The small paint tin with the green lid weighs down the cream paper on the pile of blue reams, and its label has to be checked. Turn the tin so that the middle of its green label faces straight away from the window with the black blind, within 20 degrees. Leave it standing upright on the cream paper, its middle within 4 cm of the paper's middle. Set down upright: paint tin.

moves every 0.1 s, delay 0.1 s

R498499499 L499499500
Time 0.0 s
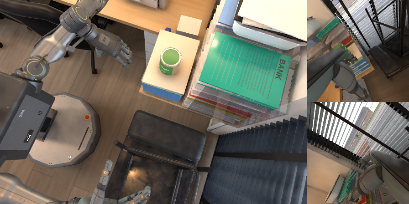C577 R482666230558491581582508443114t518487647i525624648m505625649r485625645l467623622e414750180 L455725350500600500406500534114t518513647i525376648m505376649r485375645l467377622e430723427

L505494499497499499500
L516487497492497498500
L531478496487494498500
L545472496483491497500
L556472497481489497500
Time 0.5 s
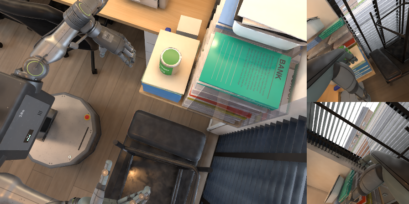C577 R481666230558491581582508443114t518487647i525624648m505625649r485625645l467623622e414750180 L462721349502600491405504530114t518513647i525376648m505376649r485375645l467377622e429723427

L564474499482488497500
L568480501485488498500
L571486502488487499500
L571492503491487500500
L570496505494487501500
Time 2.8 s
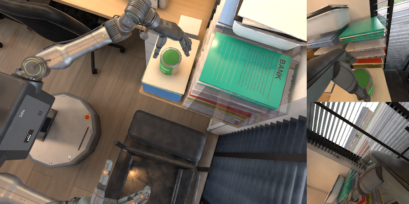C577 R482666230558491581582508443114t518487647i525624648m505625649r485625645l467623622e414750180 L520710350508594468401505491114t518513647i525376648m505375649r485375645l467377622e457734394

L499509502500498499500
L499519504500497499500
L500527504
L499529503
L499527500
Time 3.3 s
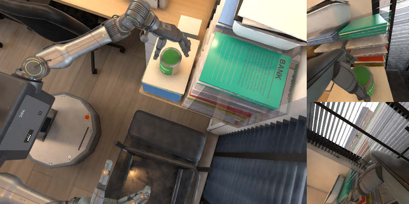C577 R482666230558491581582508443114t518487647i525624648m505625649r485625645l467623622e414750180 L520717352509594468401506489114t518513647i525376648m505375649r485375645l467377622e455738397

L498522500
L498514500
hold
hold
L499499499
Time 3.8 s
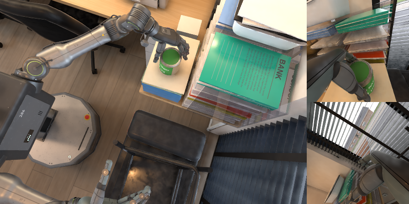C577 R482666230558491581582508443114t518487647i525624648m505625649r485625645l467623622e414750180 L520724352510594468401506489114t518513647i525376648m505375649r485375645l467377622e453744401

hold
hold
Lt500497501i500503501m500503500r500503500l500502501
Lt500495501i500505501m500505500r500505500l500503502
Lm500505500r500505500
Lt500495500i500504500m500505500r500505500
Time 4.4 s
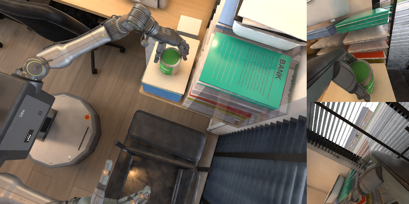C577 R482666230558491581582508443114t518487647i525624648m505625649r485625645l467623622e414750180 L520724352509594468401506489111t518509648i525380650m505379649r485379645l467379624e453744401

Lt500495500i500504500m500505500r500505500l500503502
Lt500495500i500504500m500505500r500505500l500504502
Lt500495500i500504500m500505500r500505500l500504502
Lt500495500i500503500m500505500r500505500
Lt500495500i500503500m500505500r500505500l500504502
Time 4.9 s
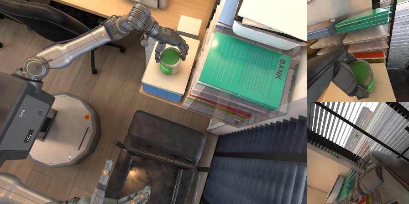C577 R482666230558491581582508443114t518487647i525624648m505625649r485625645l467623622e414750180 L520724352509594468401506489095t518500648i525387650m505387649r485387645l467385626e453744401

Lt500499500i500503500m500505500r500505500l500504502
Lt500501500i500503500m500505500r500505500l500504502
Lt500499500i500499500m499500500l500504502
Lt500485501i500504501m500502500
Lt501471500i500511501m500505500
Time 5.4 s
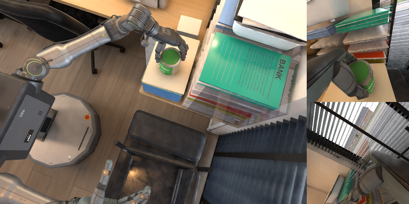C577 R482666230558491581582508443114t518487647i525624648m505625649r485625645l467623622e414750180 L520724352509594468401506489091t518499648i525389650m504391649r485393645l467392629e453744401

Lt501463498i500518501m501510500
hold
R499499499 L499498500i499518500m500511499r500501500
L499496499
L499493499
L499490499t502465497
L498486500
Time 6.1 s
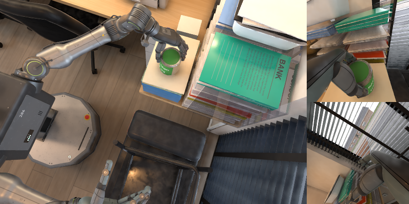C577 R482666230558491581582508443114t518487647i525624648m505625649r485625645l467623622e414750180 L520724352509594468401505489088t518497648i525390649m504391649r485394645l467393630e453743401

L497482500
L497483499
L497486500
L498491500
hold
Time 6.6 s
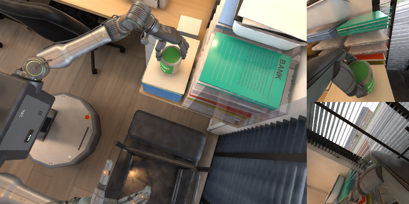C577 R482666230558491581582508443114t518487647i525624648m505625649r485625645l467623622e414750180 L520720352509594468401506489088t517496648i525390649m504391649r485394645l467393630e454741399

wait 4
L498495499
hold
hold
hold
L499495504500507500500
L501495508499514500500
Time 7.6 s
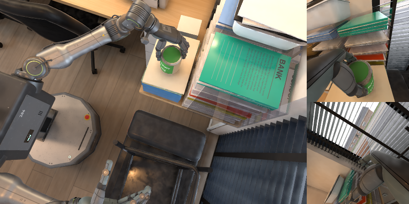C577 R482666230558491581582508443114t518487647i525624648m505625649r485625645l467623622e414750180 L521719352509594468401506489088t517496648i525390649m504391649r485394645l467393630e454740399

L502496512499521500500
L503496513499524500500
L504496513500525499500
L504496512500525499500
L503499512500523499500t504466497
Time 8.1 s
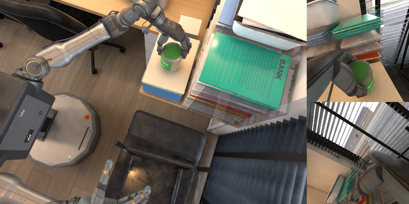C577 R482666230558491581582508443114t518487647i525624648m505625649r485625645l467623622e414750180 L522719356500594467401505516088t517496648i525389649m504390649r485394645l467393630e452738403

L502503510499520499500
L501508507499513499500
L500511504
L499509501
hold
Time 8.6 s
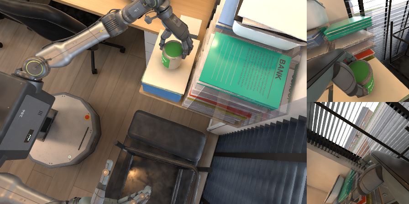C577 R482666230558491581582508443114t518487647i525624648m505625649r485625645l467623622e414750180 L523722359492594467408506540088t518496648i525389649m504390649r485394645l467393630e451737404

hold
hold
hold
L498499499500500500500t501475499i499514501m501509500l500499500
Lt500492500i500505500m500503500
Lt500501500i500499500m500499500
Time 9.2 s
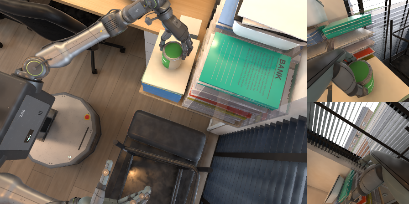C577 R482666230558491581582508443114t518487647i525624648m505625649r485625645l467623622e414750180 L523724359492594468409506540089t519496648i524389649m504390649r485394645l467393630e451738404

Lr500499500
Li500499500m500499500r500498500l500499500
Lt501500500m500499500
Lt500502500i500498500m500497500r500496500l500497499
Lt500508500i500494500m500493500r500491500l500492497
Lt500511499i500490499m501491500r500487500l500491496
Lt500512499m501490500r500487500l500491496
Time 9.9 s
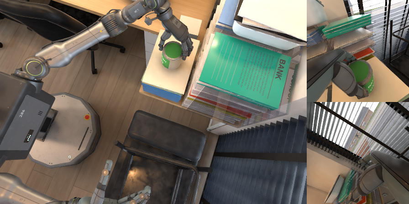C577 R482666230558491581582508443114t518487647i525624648m505625649r485625645l467623622e414750180 L523724359492594468409506540098t518501648i525384649m504385649r485389645l468389628e451738404

Li500496500l499492496
Lr500495500l499492496
Ll499495497
hold
hold
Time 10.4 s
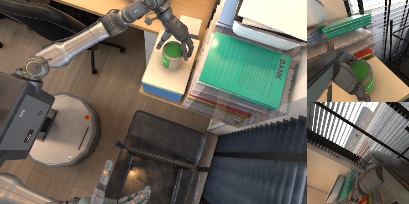C577 R482666230558491581582508443114t518487647i525624648m505625649r485625645l467623622e414750180 L523724359492594468409506540114t518513647i525376648m505376649r485375645l467379624e451738404

hold
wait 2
L498496500
L498485500500499500500
L497472499500497500500
L491456498500494500500
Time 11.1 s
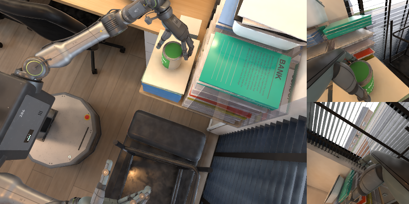C577 R482666230558491581582508443114t518487647i525624648m505625649r485625645l467623622e414750180 L523721360492594467408506539114t518513647i525376648m505376649r485375645l468381624e452736403

L483448498501492499500
L469449497500490497500
L455458497499490496500
L445471496499491496500
L440481496499492496500
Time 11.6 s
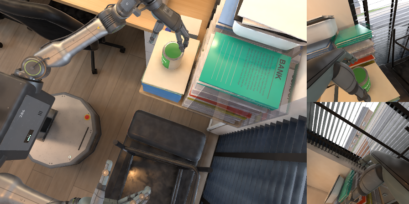C577 R482666230558491581582508443114t518487647i525624648m505625649r485625645l467623622e414750180 L513704359499594466404509528114t518513647i525376648m505376649r485375645l468381624e451728403

L442490495499494497500
L447494495499495499500
L454497495499497500500
L462498496499498501500
L474499497
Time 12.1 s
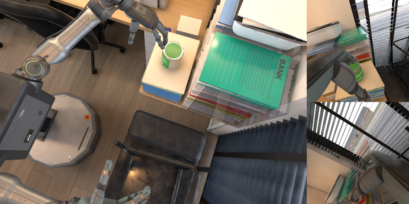C577 R482666230558491581582508443114t518487647i525624648m505625649r485625645l467623622e414750180 L493700357506594466403513520114t518513647i525376648m505376649r485375645l468381624e439725418

hold
hold
L498499499500500500500
hold
hold
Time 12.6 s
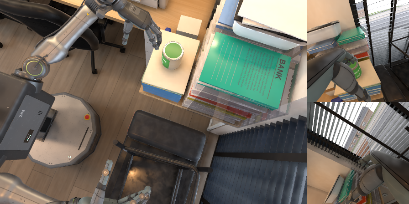C577 R482666230558491581582508443114t518487647i525624648m505625649r485625645l467623622e414750180 L488701357505594465403512519114t518513647i525376648m505376649r485375645l468381624e435724422

hold
hold
hold
hold
L498499499
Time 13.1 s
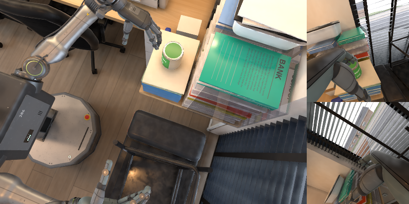C577 R482666230558491581582508443114t518487647i525624648m505625649r485625645l467623622e414750180 L488700357505594465403513519114t518513647i525376648m505376649r485375645l468381624e435723422

done
